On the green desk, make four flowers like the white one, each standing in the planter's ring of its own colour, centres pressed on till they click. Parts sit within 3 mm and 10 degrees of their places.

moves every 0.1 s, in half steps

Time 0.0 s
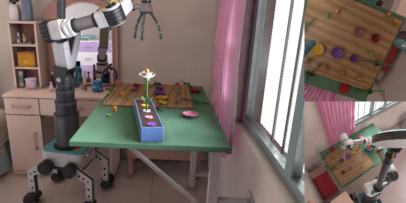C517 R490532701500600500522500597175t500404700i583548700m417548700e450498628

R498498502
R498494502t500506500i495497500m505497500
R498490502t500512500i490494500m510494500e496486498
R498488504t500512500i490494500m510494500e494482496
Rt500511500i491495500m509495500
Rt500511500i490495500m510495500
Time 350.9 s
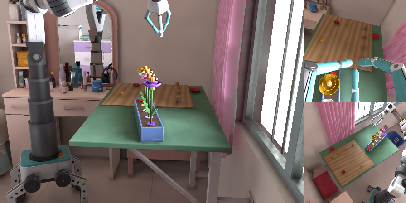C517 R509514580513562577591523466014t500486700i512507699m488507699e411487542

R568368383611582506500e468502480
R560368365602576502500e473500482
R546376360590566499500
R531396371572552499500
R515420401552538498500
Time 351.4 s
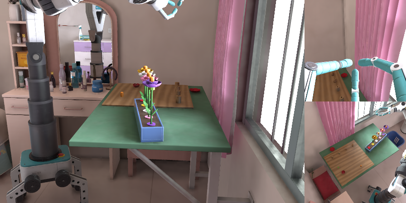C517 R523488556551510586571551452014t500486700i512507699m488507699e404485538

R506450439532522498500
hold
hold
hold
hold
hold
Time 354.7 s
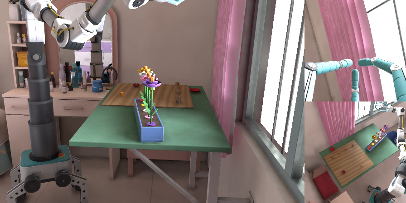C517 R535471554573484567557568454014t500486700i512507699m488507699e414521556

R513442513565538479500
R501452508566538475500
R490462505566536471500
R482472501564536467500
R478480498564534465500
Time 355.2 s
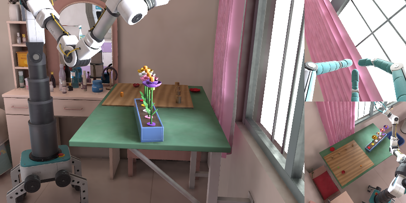C517 R537460553580448530560575472014t500486700i512507699m488507699e414543575

R474488496562536465500
R471498494562536467500
R469504494562538471500
R467510492564540473500
R469514492564540475500
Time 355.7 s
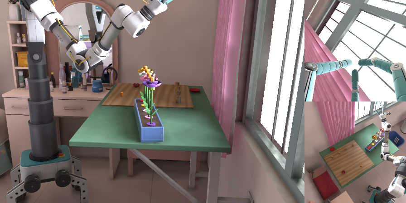C517 R532459548569429486570571487014t500486700i512507699m488507699e417554606

R471520490565540479500
R473524490565540483500
R473532490567540489500
R475536492570538493500
R476538496570536497500
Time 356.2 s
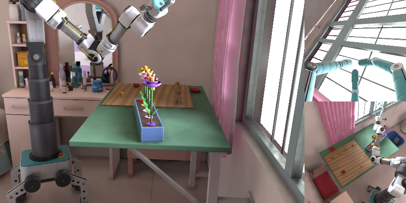C517 R527465543554437444574567497014t500486700i512507699m488507699e424546641

R478542498572534501500
R480548499572530503500e536360630
R482554503575526505500
R485558509575522507500
R485560513577520508500
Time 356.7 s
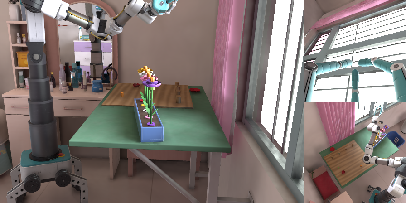C517 R523479540540477411574565516014t500486700i512507699m488507699e430520668

R486562521577518508500
R486564527577514508500
R484566533577512508500
R485566539579510508500
R483564547579508506500
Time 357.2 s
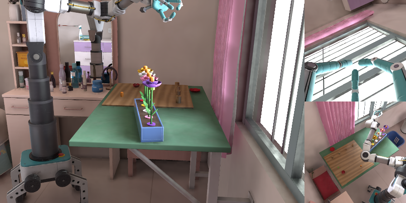C517 R520495545531525408574555540014t500486700i512507699m488507699e432494677

R484562555579506504500
R483560565579506504500
R483556573580504502500
R484552581580504502500
R485546589580504502500
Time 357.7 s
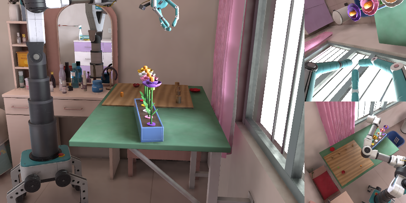C517 R517510559528568432575530560014t500486700i512507699m488507699e433473677

R483538598578504502500e505400466
R482530606578504502500
R482518614578502502500
R481510620578502502500
R483500618574502503500
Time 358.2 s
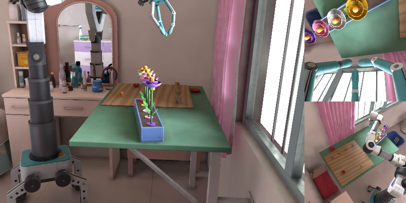C517 R514518583526593473576498565014t500486700i512507699m488507699e433455672

R482492612568502503500
R483486598558500504500
R484484581548500502500
R488484561536500501500
R491488545524500502500
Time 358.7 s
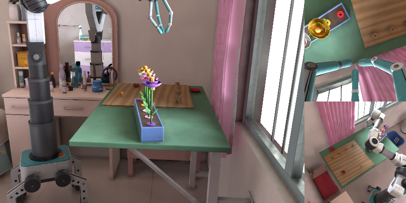C517 R512516602524597506577477560014t500486700i512507699m488507699e432445667

R492490527514498501500
hold
hold
R496496502502500500500
hold
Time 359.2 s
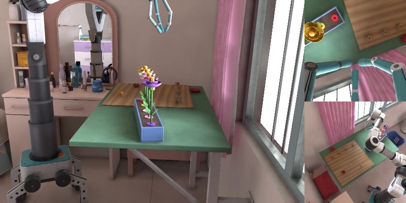C517 R511515604524597511576475560014t500486700i512507699m488507699e431443666

hold
hold
B504499506
B510498516
B518496528
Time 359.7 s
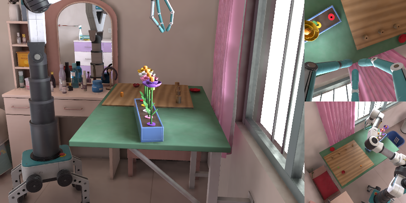C517 R515515610523597512575474562014t500486700i512507699m488507699e433443668

B525495540
R500500502 B533494551
B539493560
B544493568
B547492574
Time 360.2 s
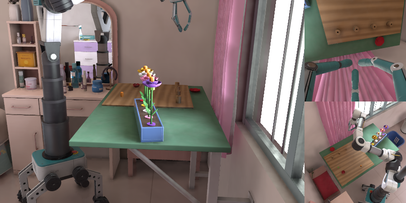C517 R542516652520597516561475575014t500486700i512507699m488507699e448443691

B550492579
B552492582
B553492583
B553492582
B551492579
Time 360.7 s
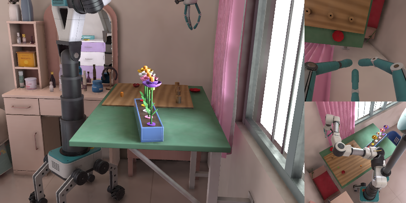C517 R563516721515597521536475590014t500486700i512507699m488507699e461443731

B548493574
B543493567
B538493559
B531494550
B525495540
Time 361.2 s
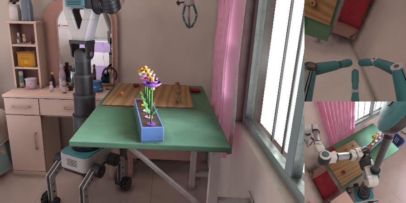C517 R565516775510597523516475596014t500486700i512507699m488507699e463443764

B518497529
B510498516
hold
hold
hold
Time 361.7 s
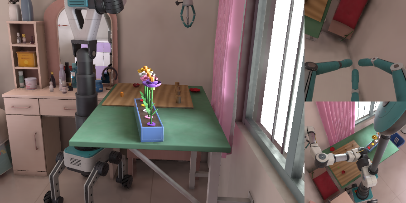C517 R563515784509597524512475596014t500486700i512507699m488507699e463443772

hold
hold
hold
hold
R503512508
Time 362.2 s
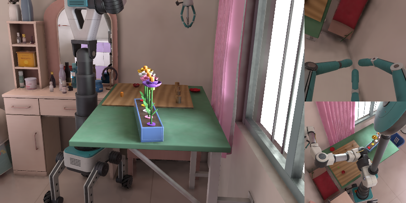C517 R564516784509597524512475596014t500486700i512507699m488507699e463443772

R511532517
R520564531
R527590538500498500500
R531612544
R531624544500496498500
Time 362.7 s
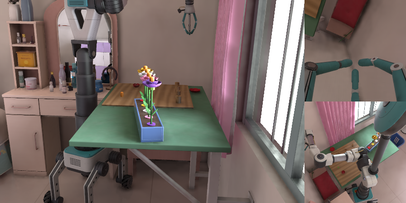C517 R569530791508597524512475596014t500486700i512507699m488507699e468451774

R531632542
R529634540500496498500
R529636538
R527636536502496498500
R525638534
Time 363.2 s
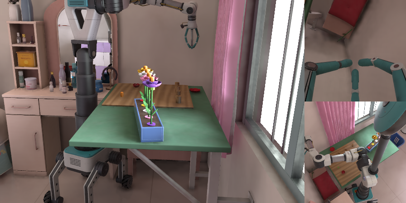C517 R575557799508597523509476597014t500486700i512507699m488507699e476466775

R522638532502496498500
R522640530
R520638529
R518630523502498498500
R511616517
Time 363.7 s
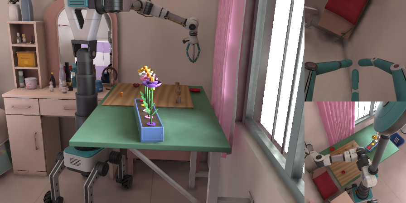C517 R580583805508597524507476597014t500486700i512507699m488507699e485484772

R507592512
R502568506
R498540502
hold
hold
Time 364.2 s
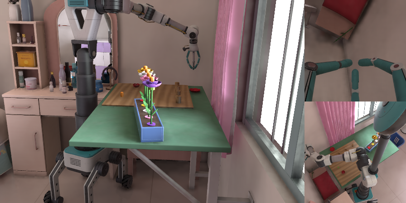C517 R581595806508597524507475597014t500486700i512507699m488507699e488493770

hold
hold
R498498498
R498506498e514512493
R498516498e514522493
R496530498e512538495
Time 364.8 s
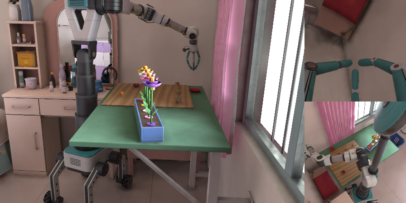C517 R581597806509597524507475597014t500486700i512507699m488507699e488494770

R496542498e510550495
R496554498e512562495
R498554500e512564497
R498558498498500500500e510568499
R498560498e510570501
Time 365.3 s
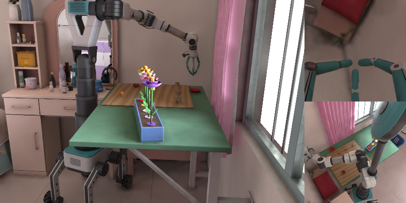C517 R581606806508597524507475597014t500486700i512507699m488507699e488503770

R496562498e508572503
R496562498e506572506
R496564498e506574506
R498560498e506570506
R498556498e507568508
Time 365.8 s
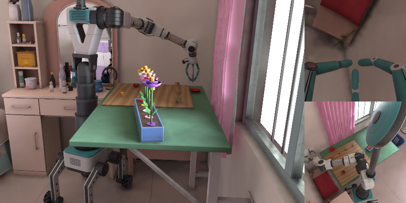C517 R580620806508597524507476597014t500486700i512507699m488507699e488516772

R498556498e507568510
R496560498e507570512
R496562500e507572512
R496558500e507568512
R498554498e507564512
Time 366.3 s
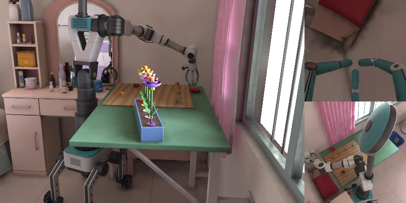C517 R580631806508597523507476597014t500486700i512507699m488507699e487528775

R498552498e507562514
R498558496e507568516
R498558498e505570518
R496558498e505572518
R496552500e505566518
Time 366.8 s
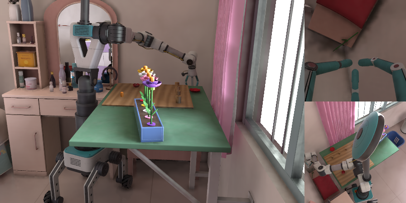C517 R580643806508597523507476597014t500486700i512507699m488507699e487540779

R496550498e505562518
R498548498e505560520
R498548498e506564522
R498550500e506566524
R498546500e504566526
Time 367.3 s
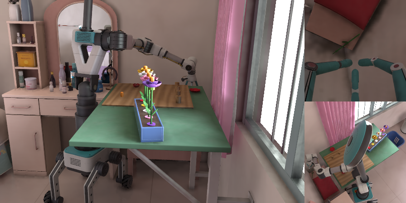C517 R580654806508597523507476597014t500486700i512507699m488507699e486551784

R498536500e502560526
R498522500e503548520
hold
R498500500502500500500
hold
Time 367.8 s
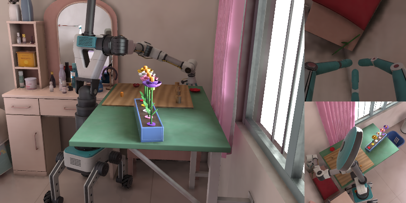C517 R580657806508597524507475597014t500486700i512507699m488507699e485558788

hold
hold
hold
R498498498
hold
B505502500
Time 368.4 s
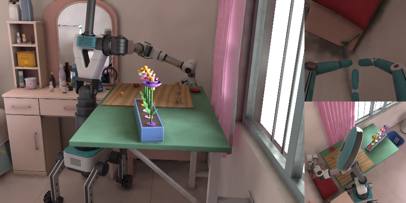C517 R580657806508597524507475597014t500486700i512507699m488507699e485558788

B514506500
B520508499
B515506499
hold
hold
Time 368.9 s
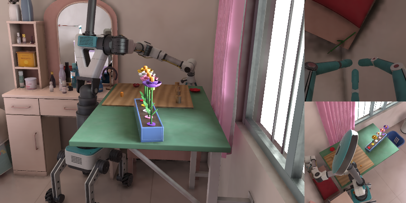C517 R580657812509597524507475597014t500486700i512507699m488507699e485558795

hold
hold
hold
hold
hold
hold
